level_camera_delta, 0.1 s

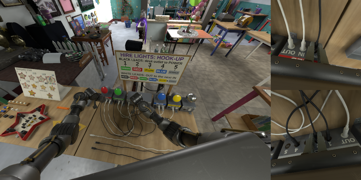R 18 720 446, 5 94 32, -99 0 15, 10. L -319 720 494, 5 94 33, -99 0 15, 10. Base. Camera 769, 0 75 66, 100 0 0

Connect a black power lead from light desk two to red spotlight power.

R503500515501500500490 L502500514501500500490 B500500500
